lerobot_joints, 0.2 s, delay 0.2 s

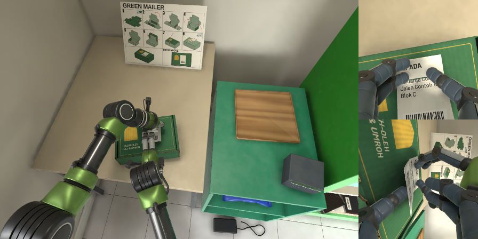R joints -19 8 94 -6 -75 13, 674 -65 121, 92 9 -37, 37 4 93, 23, tips 0 -22 146, 12 18 146, -12 18 147. L joints -20 47 40 34 -65 83, 756 -60 100, 38 3 -92, -16 -98 -10, 23, tips 0 20 145, 12 -20 146, -12 -20 147. Torso joints 596. Base. Camera 339 -190 859, 49 1 -87, -4 -100 -4
{"right_j1.pos": -18.5, "right_j2.pos": 8.5, "right_j3.pos": 93.9, "right_j4.pos": -6.3, "right_j5.pos": -74.8, "right_j6.pos": 12.8, "right_grip.pos": 18, "right_thumb_x.pos": 0.0, "right_thumb_y.pos": -22.4, "right_thumb_z.pos": 146.1, "right_index_x.pos": 11.5, "right_index_y.pos": 17.9, "right_index_z.pos": 146.1, "right_middle_x.pos": -11.5, "right_middle_y.pos": 18.0, "right_middle_z.pos": 147.1, "left_j1.pos": -20.0, "left_j2.pos": 46.6, "left_j3.pos": 40.3, "left_j4.pos": 33.9, "left_j5.pos": -64.6, "left_j6.pos": 82.7, "left_grip.pos": 18, "left_thumb_x.pos": 0.0, "left_thumb_y.pos": 20.1, "left_thumb_z.pos": 145.2, "left_index_x.pos": 11.5, "left_index_y.pos": -19.6, "left_index_z.pos": 146.4, "left_middle_x.pos": -11.5, "left_middle_y.pos": -20.1, "left_middle_z.pos": 146.6, "t1.pos": 595.8, "forward.pos": 0.0, "left.pos": 0.0, "turn_left.pos": 0.0}

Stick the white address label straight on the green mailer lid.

{"right_j1.pos": -19.7, "right_j2.pos": 3.2, "right_j3.pos": 101.2, "right_j4.pos": -6.8, "right_j5.pos": -77.2, "right_j6.pos": 13.6, "right_grip.pos": 7, "right_thumb_x.pos": 0.0, "right_thumb_y.pos": -18.1, "right_thumb_z.pos": 144.7, "right_index_x.pos": 11.5, "right_index_y.pos": 18.0, "right_index_z.pos": 146.1, "right_middle_x.pos": -11.5, "right_middle_y.pos": 18.7, "right_middle_z.pos": 147.1, "left_j1.pos": -20.0, "left_j2.pos": 46.9, "left_j3.pos": 38.4, "left_j4.pos": 34.2, "left_j5.pos": -63.4, "left_j6.pos": 81.7, "left_grip.pos": 22, "left_thumb_x.pos": 0.0, "left_thumb_y.pos": 23.9, "left_thumb_z.pos": 147.3, "left_index_x.pos": 11.5, "left_index_y.pos": -19.4, "left_index_z.pos": 146.6, "left_middle_x.pos": -11.5, "left_middle_y.pos": -22.6, "left_middle_z.pos": 148.5, "t1.pos": 595.4, "forward.pos": 0.1, "left.pos": -0.1, "turn_left.pos": 0.0}
